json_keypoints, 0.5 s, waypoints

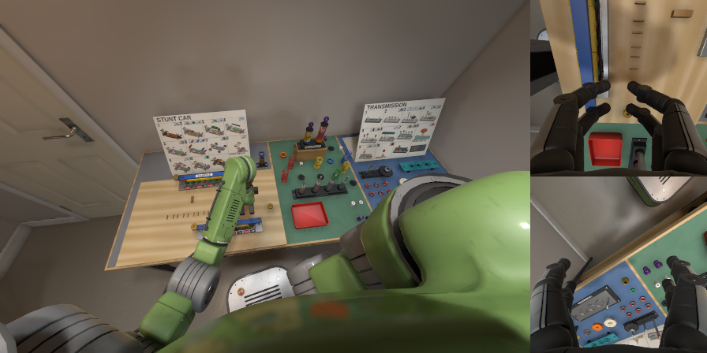R 112 -566 178, 0 0 -100, 68 73 0, 126, tips 18 -74 147, 18 74 147, -18 74 147, -18 -74 147. L 404 -37 115, -1 1 -100, 99 -16 -1, 22, tips 18 19 147, 18 -19 147, -18 -19 147, -18 19 147. Base. Camera 99 -22 788, 52 -16 -84, -29 -96 0
{"right": {"points": [111.7, -565.6, 297.6, 61.8, -619.1, 177.7, 161.6, -512.4, 177.5], "thumb": [18.4, -73.8, 146.7], "index": [18.4, 73.6, 146.7], "middle": [-18.4, 73.6, 146.7], "ring": [-18.4, -73.7, 146.7]}, "left": {"points": [404.2, -37.7, 234.8, 424.4, -40.1, 114.6, 382.7, -33.2, 114.9], "thumb": [18.2, 19.1, 146.6], "index": [18.4, -19.1, 146.9], "middle": [-18.4, -19.4, 146.6], "ring": [-18.4, 19.3, 146.6]}, "base": [0.0, 0.0, 0.000]}

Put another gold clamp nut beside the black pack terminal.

{"right": {"points": [112.0, -566.0, 297.3, 62.2, -619.4, 177.4, 161.9, -512.7, 177.3]}, "left": {"points": [412.4, -137.4, 173.3, 430.3, -126.5, 53.2, 393.8, -147.8, 53.3], "thumb": [18.2, 19.2, 146.5], "index": [18.4, -19.2, 146.9], "middle": [-18.4, -19.5, 146.6], "ring": [-18.4, 19.0, 146.5]}, "base": [0.0, 0.1, 0.000]}
